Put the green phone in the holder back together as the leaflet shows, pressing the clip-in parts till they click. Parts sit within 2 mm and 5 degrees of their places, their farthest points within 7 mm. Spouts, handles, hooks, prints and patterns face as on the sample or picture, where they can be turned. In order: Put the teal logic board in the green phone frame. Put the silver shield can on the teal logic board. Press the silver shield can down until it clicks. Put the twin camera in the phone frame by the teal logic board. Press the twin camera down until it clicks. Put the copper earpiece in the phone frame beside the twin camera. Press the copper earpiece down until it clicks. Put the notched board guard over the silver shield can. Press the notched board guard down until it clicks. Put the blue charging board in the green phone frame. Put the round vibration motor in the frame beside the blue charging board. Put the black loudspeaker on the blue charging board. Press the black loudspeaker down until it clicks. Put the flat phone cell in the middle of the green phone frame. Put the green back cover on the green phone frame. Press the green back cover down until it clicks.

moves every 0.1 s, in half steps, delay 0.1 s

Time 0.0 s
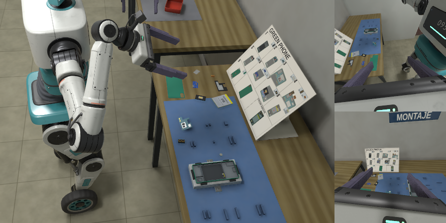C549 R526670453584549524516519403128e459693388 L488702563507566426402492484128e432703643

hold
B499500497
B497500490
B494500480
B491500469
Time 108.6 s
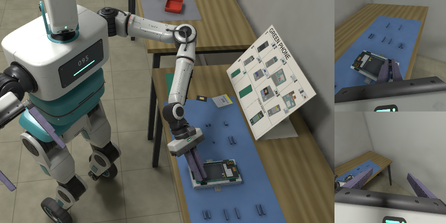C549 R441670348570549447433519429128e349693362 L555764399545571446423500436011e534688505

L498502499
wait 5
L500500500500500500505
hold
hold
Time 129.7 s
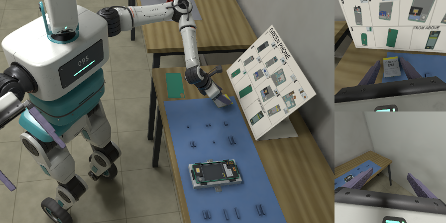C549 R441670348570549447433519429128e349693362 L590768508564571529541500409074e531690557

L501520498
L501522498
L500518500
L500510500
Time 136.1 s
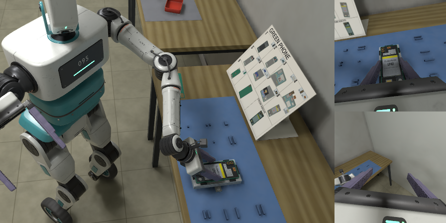C549 R441670348570549447433519429128e349693362 L569764410570571511516500401067e517697475

L491476537499516502500
L485480557500522504500e563460588
L481484574500528506500e561458605
L477488582500532506500
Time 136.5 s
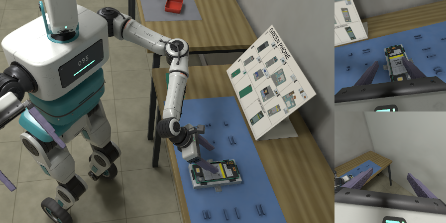C549 R441670348570548447433519429128e349693362 L566759419570572502503500400088e526692487

L476490585501534507500
L476494585504534506500
L476498585504534506500
L476498585501534507500
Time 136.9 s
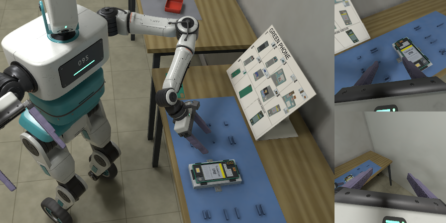C549 R441670348570548447433519429128e349694362 L560757440564575483474500404088e537685521

L476498585501534507500
L474502584504534506500
L475502583505534504500e469496634
L474504584504534506500e453502630
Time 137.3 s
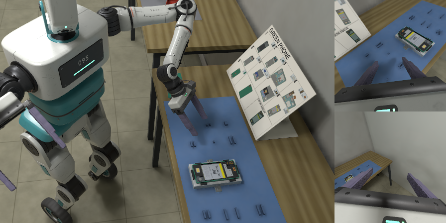C549 R441670348570548447433519429128e349694362 L555757457556577470452500412088e535684544

L474504584504534506500
L474504584504534506500
L476506585505534504500
L476506585505534504500
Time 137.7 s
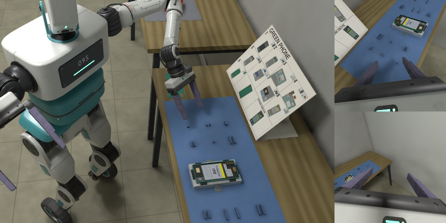C549 R441670348570548447433519429128e349693362 L549758477541580457428500430088e516689580

L474508584505534504500
L473508586506536502500
L473510586506536502500e395540556
L473512586506536502500e404536541
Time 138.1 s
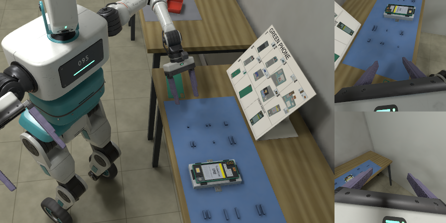C549 R441670348570549447433519429128e349693362 L543760496527583451413500451088e492698597

L473514586507536503500e414528532
L473516586508536501500e427520520
L474518580506534500500
L476520574506532502500
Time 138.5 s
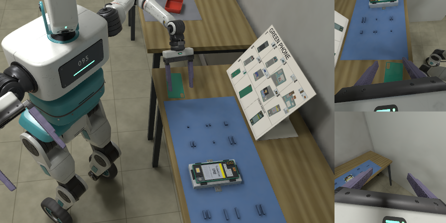C549 R441670348570548447433519429128e349693362 L538762513515585449404500473088e478702601

L481522562506526502500
L485524548504520500500
L490524530504512500500
L495520517502506501500
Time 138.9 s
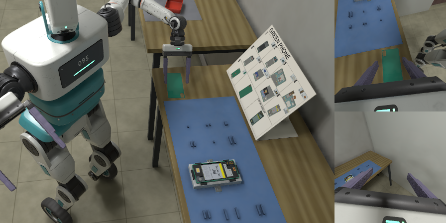C549 R441670348570549447433519429128e349693362 L534767525505586449401500490088e470703603

L498512506
L499504502e501506498
Le501506498
hold
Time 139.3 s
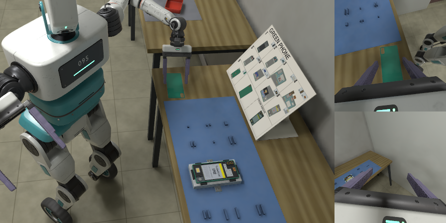C549 R441670348570549447433519429128e349693362 L533769526504586450400500492088e469704603

hold
hold
hold
L500512500
L500522500
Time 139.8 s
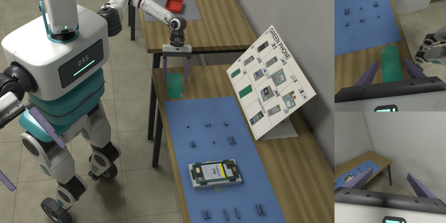C549 R441670348570549447433519429128e349693362 L534770526504586450400500492088e469704603

L500522500
L500518500
hold
hold
